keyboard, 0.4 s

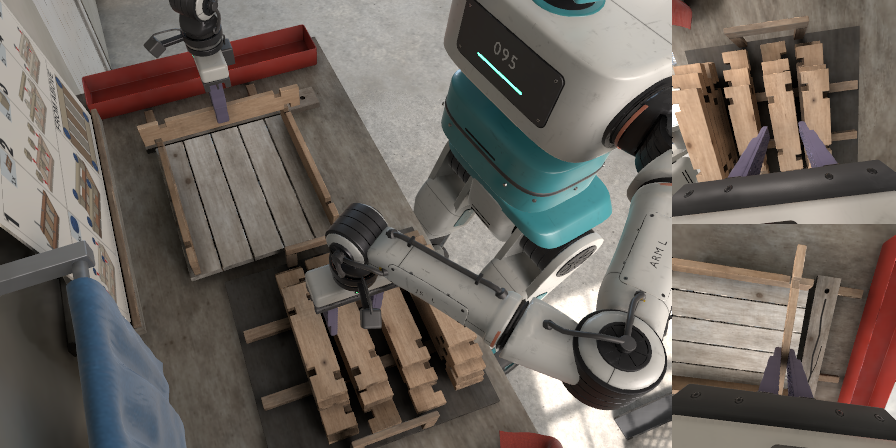R -225 789 775, 0 100 0, -36 0 93, 11. L 30 814 344, 0 100 0, -94 0 -35, 55. Base. Camera 1709, 1 84 54, 100 -1 0

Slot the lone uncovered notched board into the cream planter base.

R> a1 f14 s1 q1 x11 L> a1 f13 q1
